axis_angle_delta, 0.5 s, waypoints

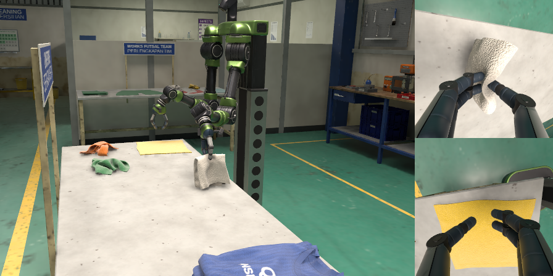R 470 -120 902, 0 0 -100, -100 8 0, 26, tips 0 -22 145, 12 21 146, -12 21 146. L 430 729 936, 0 34 -94, 5 94 34, 4, tips 0 14 145, 12 -7 146, -12 -7 145. Base. Camera 1016 2356 1441, -32 -92 -23, -94 33 1

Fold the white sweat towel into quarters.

right position: 0.0 0.0 0.0; gripper: 2.6; thumb: 0.0 0.0 0.0; index: 0.0 0.0 0.0; middle: 0.0 0.0 0.0
left position: 0.0 -4.4 -3.4; rotation: 1.00 0.00 0.00 6.5; gripper: 0.0; thumb: 0.0 -2.5 -1.4; index: 0.0 2.0 -1.0; middle: 0.0 1.6 -0.7
base: 0.0 0.0 0.0
